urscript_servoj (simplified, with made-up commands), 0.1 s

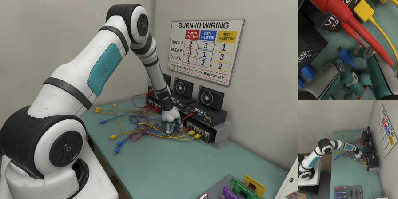R joints -26 45 94 -37 25 -111, 677 233 816, 41 -8 -91, -89 17 -42, 39, tips 0 28 100, 17 -6 147, 16 22 108, -16 22 108, -18 -7 147. Torso joints 633. Base. Camera 51 -343 1305, 56 75 -36, 81 -58 6
servoj([-0.4577, 0.7767, 1.6489, -0.6467, 0.4416, -1.9397])
rq_move(193)
set_thumb([0.000, 0.028, 0.100])
set_index([0.017, -0.006, 0.147])
set_middle([0.016, 0.022, 0.108])
set_ring([-0.016, 0.022, 0.108])
set_little([-0.018, -0.007, 0.147])
set_torso([0.633])
set_base([0.000, 0.000, 0.0000])

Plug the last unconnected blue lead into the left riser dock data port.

servoj([-0.4590, 0.7781, 1.6477, -0.6538, 0.4442, -1.9385])
set_index([0.018, -0.007, 0.146])
set_little([-0.018, -0.006, 0.147])
